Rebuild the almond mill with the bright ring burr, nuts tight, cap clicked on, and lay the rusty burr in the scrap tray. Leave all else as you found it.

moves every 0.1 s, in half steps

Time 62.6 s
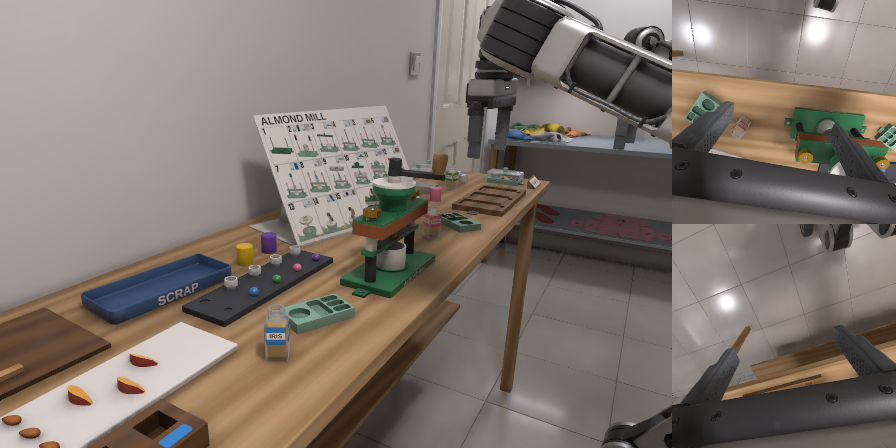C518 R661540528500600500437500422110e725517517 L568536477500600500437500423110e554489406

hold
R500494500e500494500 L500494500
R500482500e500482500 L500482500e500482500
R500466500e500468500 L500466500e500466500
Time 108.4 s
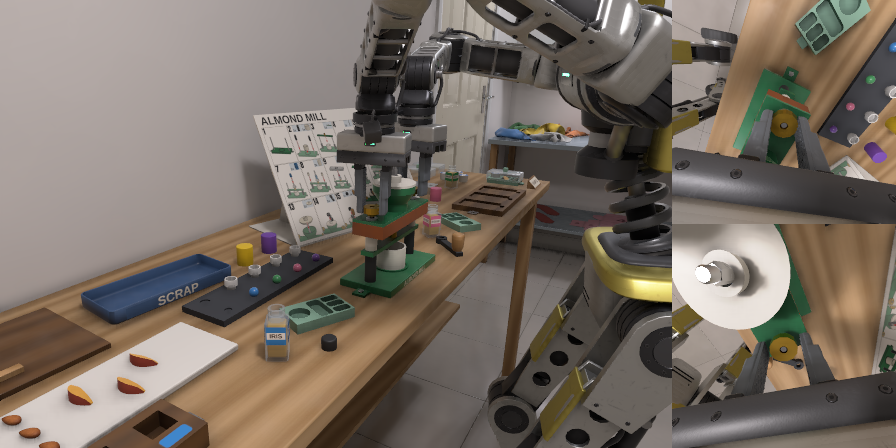C518 R535556481500600500436500577037e562491547 L513556447500600500407500536027e523467384

R500500500500616500500 L500500500500566500500
R500500500500616500500 L500500500500598498500e493514491
R500500500500616500500 L502500500500608498500
R500500500500616500500 L500500500500608500500
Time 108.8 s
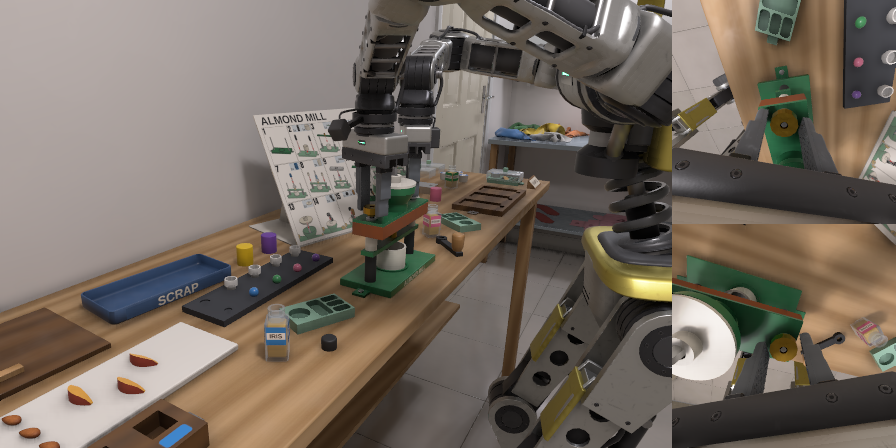C518 R535556481500600500516500599037e562490547 L513556447500600500452500588037e521470382

R500500500502616500500 L500500500500608500500
R500500500502616500500e500488496 L500500498500610500500
R500500500500616500500 L500500500500610500500e497512490
R500500498500616500500 L500500500500610500500
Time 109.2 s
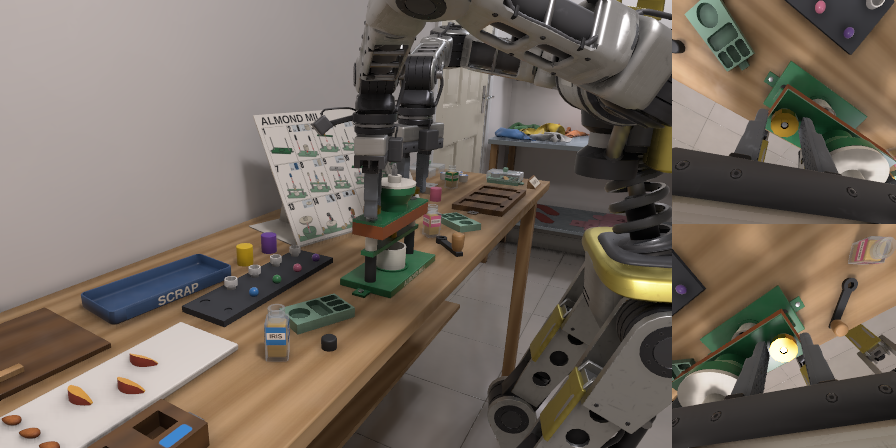C518 R535556481500600500585500552037e562488546 L513555447500600500530500595037e520474380

R500500500500616500500 L500500500500608500500
R500500500500590500500 L500500500500608500500
R500500500500546500500 L500500500500610500500e497512494
R500500500500488500482 L500500500500610500500
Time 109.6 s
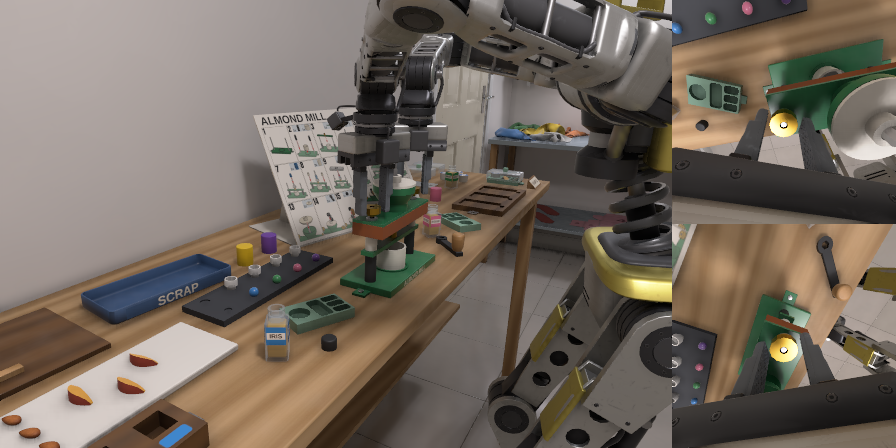C518 R535556481500600500600500504037e562487546 L513556447499600500590501544037e519477379

R500500500500430500500 L500500500500608498500
R500500500500396500500 L500500500500608498500e498510496
R500500500500386500500 L500500500500610500500
R502500500500386500500e500500500 L500500500500586500500
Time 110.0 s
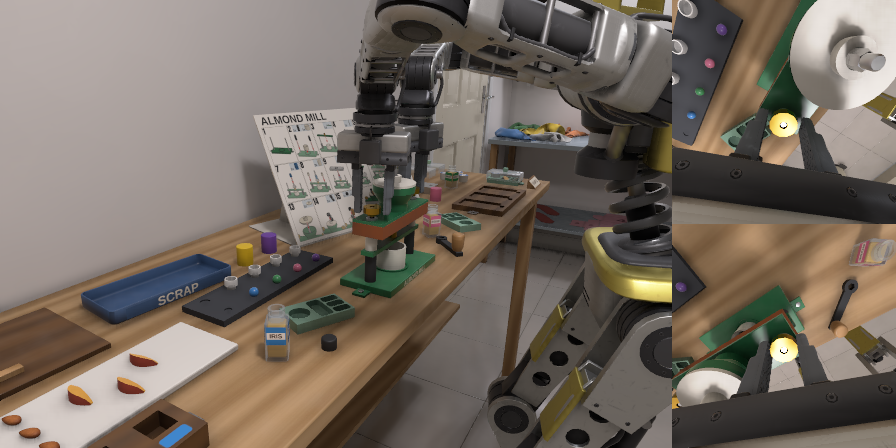C518 R535556481500600500571500571029e562489547 L513556447500600500594500467037e519480378

R502500500500386500500 L500500500500542500500
R502500500500384500500 L500500500500486500482
R502500500500384500500 L500500500500434500500
R502500500500386500500 L500500500500404500500e502488504
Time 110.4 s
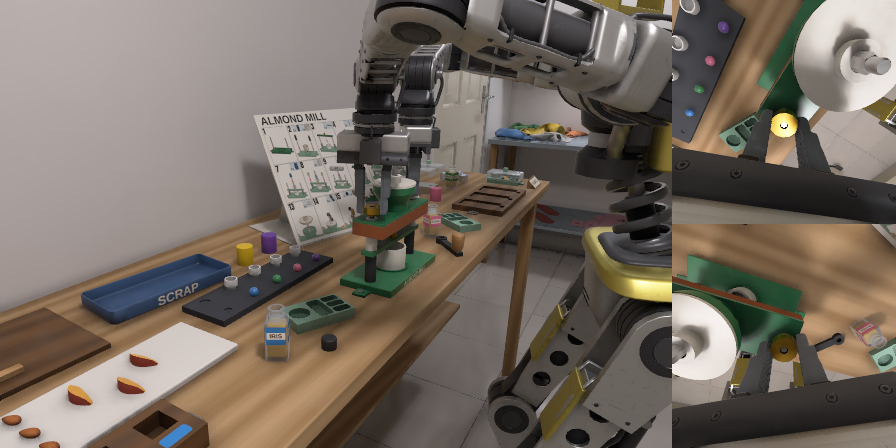C518 R535556481500600500504500600029e562490547 L513556447500600500598500478027e519480378

R502500500500386500500 L500500500500394500500
R502500500500386500500 L500500500500392500500
R502500500500386498500 L500500500500392500500e505484506
R502500500500384500500 L500500500500392502500
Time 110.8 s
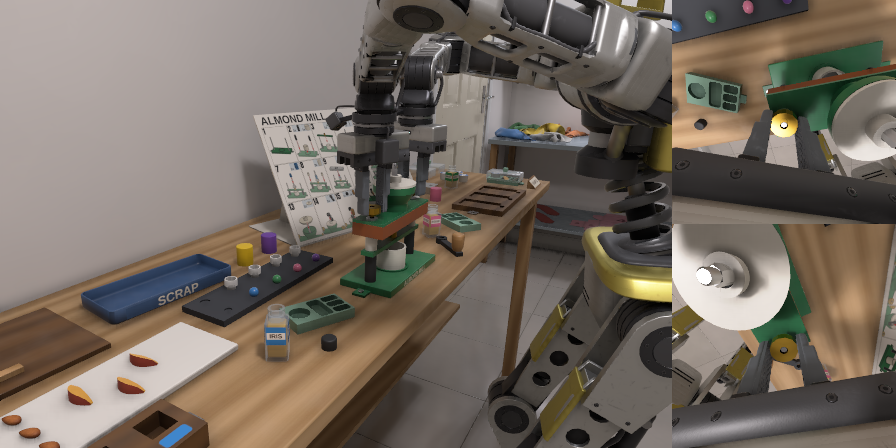C518 R535556481500600500422500562029e561491547 L513556447500600500578500562027e519477379

R502500500500384500500e500500500 L500500500500392502500
R502500500500386498500 L500500500500392500500
R500500500500386500500 L500500500500392500500
R500500500500384500500 L500500500500392502500
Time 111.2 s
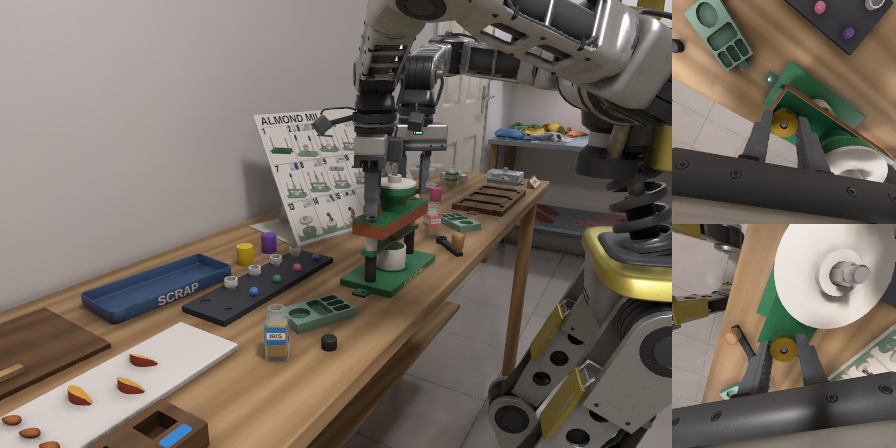C518 R535556481500600500402500482029e561492547 L513555447500600500510500599027e520474380

R500500500500384500500 L500500500500392500500e507478509
R500500500500386500500 L500500500500392500500
R500500500500386500500 L500500500498392500500
R500500500500386500500 L500500500498392500500
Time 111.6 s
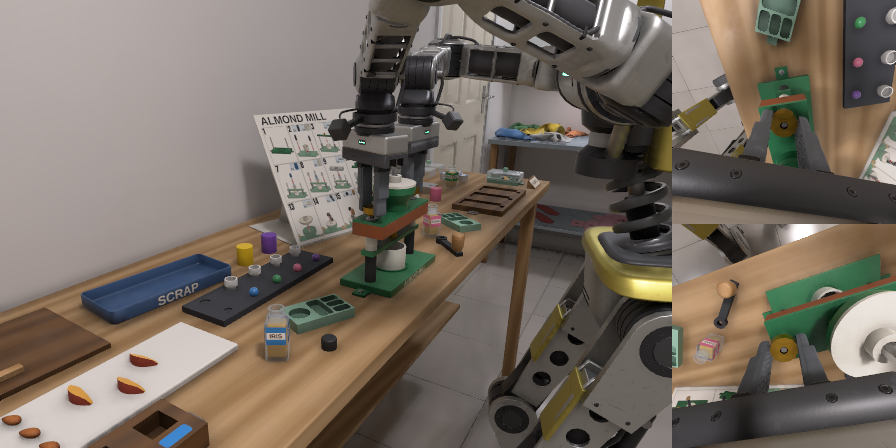C518 R535556481500600500449500414029e561494547 L513555447500600500436500577027e521470382

R500500500500386500500e500500500 L500500500500392500500
R500498500500410500500 L500498500500416500500
R500494500500456500500 L500494500500458500500
R500492500500488500500 L500492500
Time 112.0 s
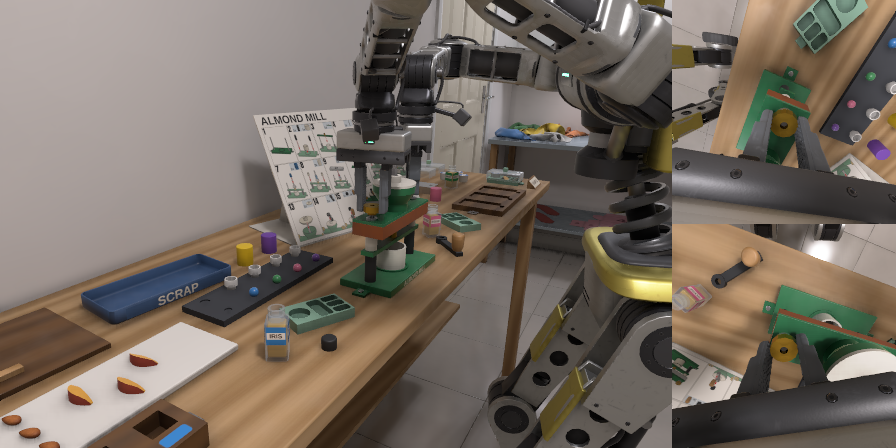C518 R535555481500600500497500400029e562494548 L513555447500600500408500538027e523467384

hold
hold
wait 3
L500502500
hold
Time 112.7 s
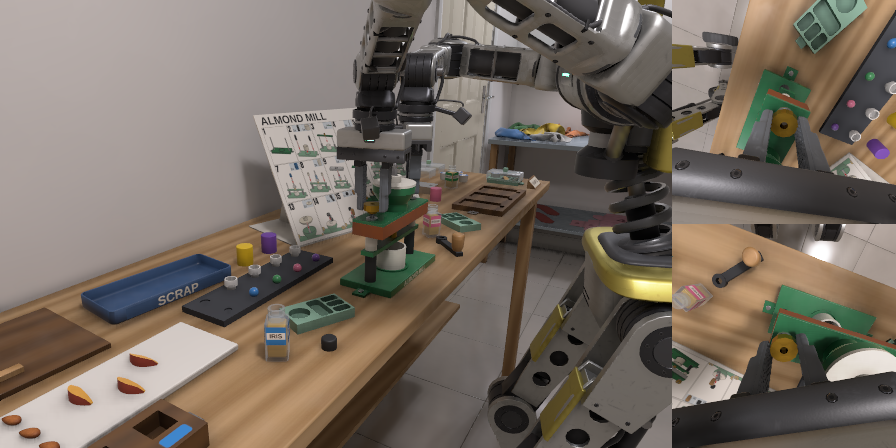C518 R535555481500600500497500400029e562494548 L513555447500600500407500538027e523467383

hold
hold
R500482500 L500484500
R500462502500502500500 L498470496
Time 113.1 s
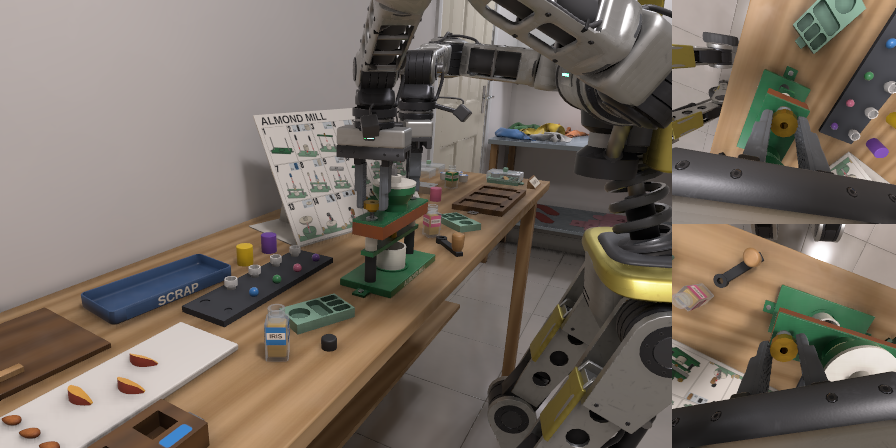C518 R535554481500600500497500400029e562493548 L513554447500600500408500538027e523467383

R501452508500510500500 L486476477500496500500
R503460516500522500500 L472494452500492500500
R507488533500548500500 L453510428500490500500
R513516551500574498500 L444520411500488500500e507542419
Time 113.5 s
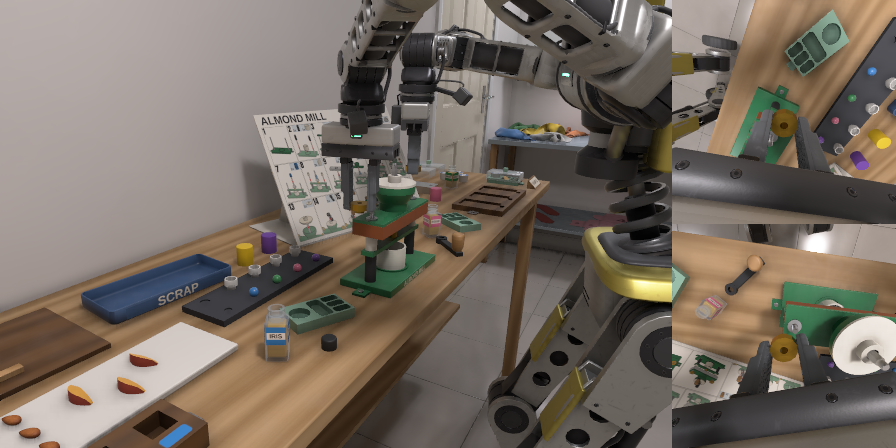C518 R536547486500600500471500404029e565489551 L506552435500600500405500533027e525468374

R516534565500592498500 L439526403500488500500e508564411
R517540571502600500500 L439528401500488500500e514570414
R519540573502602500500 L439526401498486500500e520558430
R519538573500602500500 L439524403498486500500e521548444
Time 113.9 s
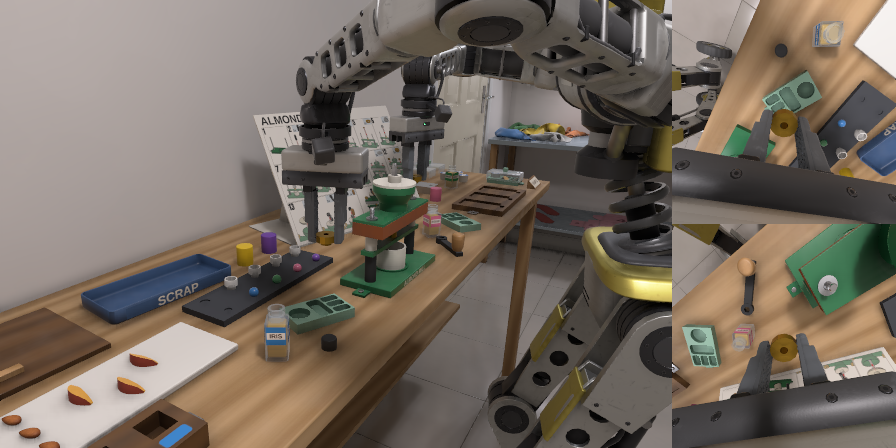C518 R539554499500600500420500440029e575493561 L494557417500600500403500524027e528481356

R519538575500604500500 L437524403498486502500e520544454
R517538575500604500500 L437526403500486502500e519532464
R517538573502604500500 L439526403500486500500e516522474
R519540573502604500500 L439524403500488500500e510518483
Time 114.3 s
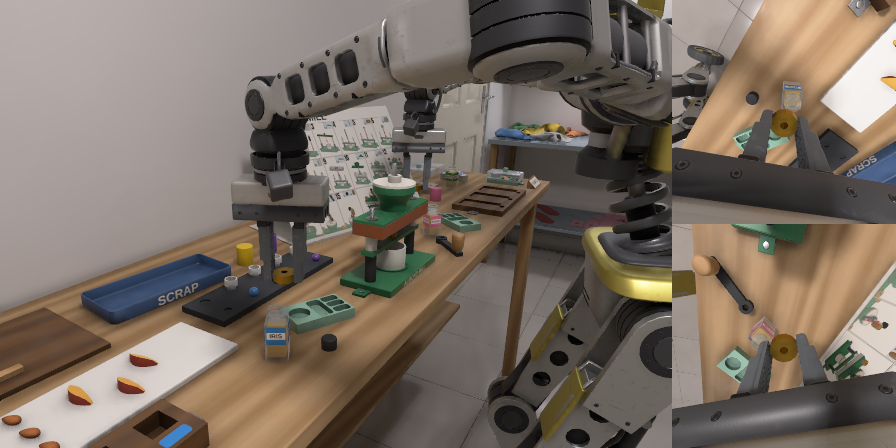C518 R543563515500600500401500513029e589497570 L481563396500600500401500514027e532488348

R519540573500604500500 L439528403498488502500e503516492
R517540573500602500500 L444534411498488502500
R514546565500592500500 L456552432500490500500
R513554555502578500500 L470570457500494500500
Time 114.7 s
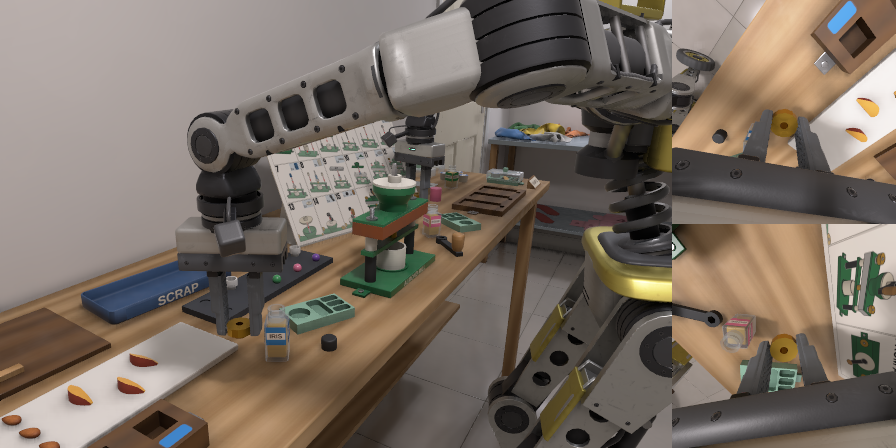C518 R547573532500600500442500581029e601501574 L469573376501600500400501505027e532493348

R509568533502548500500e510518501 L486580481
R503576514500520500500 L496576496
R500564502 L500560500
R500542498 L500540502
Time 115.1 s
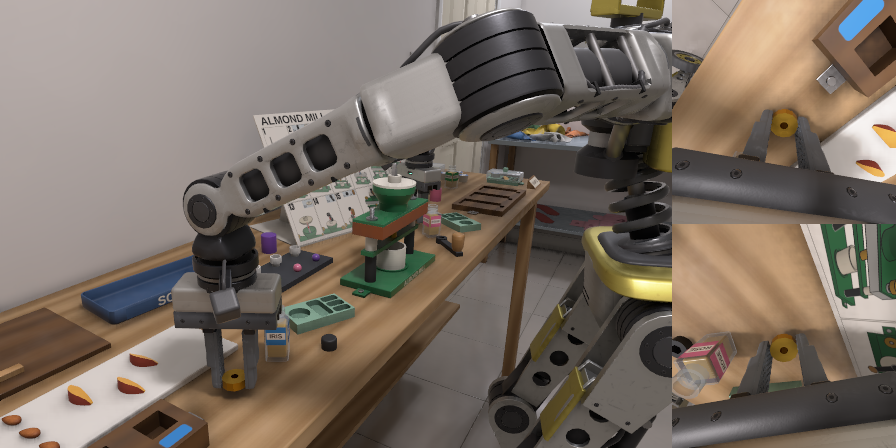C518 R547588535501600500455501589029e602506574 L468587374500600500400500505027e528499351

R500520498 L500520502
hold
R500500500
hold
R500500500500500500513 L500502500500500500515
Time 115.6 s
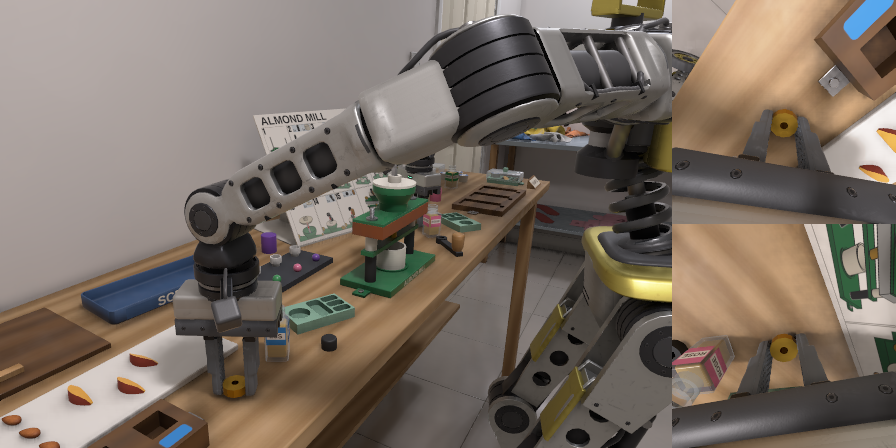C518 R547589535500600500455500589029e601507574 L468589374500600500400500505027e528501352

hold
hold
hold
R500496500 L500496502
R500480500 L500480502
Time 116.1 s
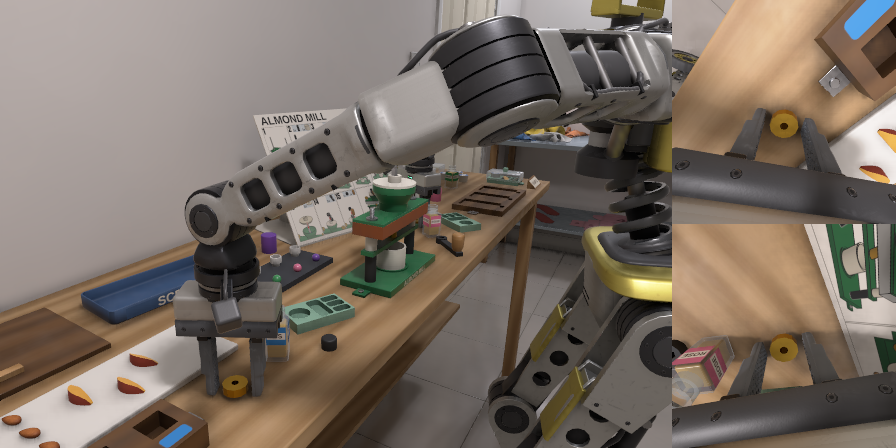C518 R547589535500600500455500589042e601507574 L468589374500600500400500505042e528501352

R500460500 L500460500e511492485
R500434496500498500500 L500436500
R501416488500494500500 L502420502500502500503
R501410464500482500500 L512414521500514500500
